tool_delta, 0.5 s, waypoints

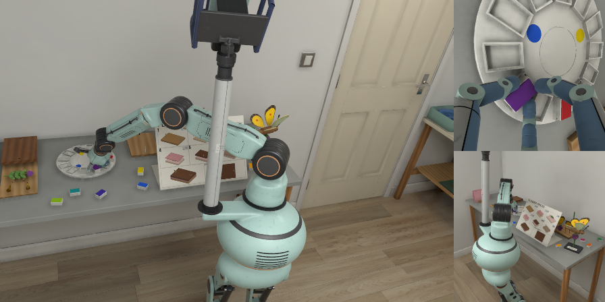R -465 1072 1460, -34 84 43, 39 -30 87, 25, tips 0 -22 147, 14 8 144, -20 11 147. Base. Camera 1113, 7 54 84, 99 -12 0

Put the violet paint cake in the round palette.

R505505490500500500518t500491500i510506502m493503500 B500500500
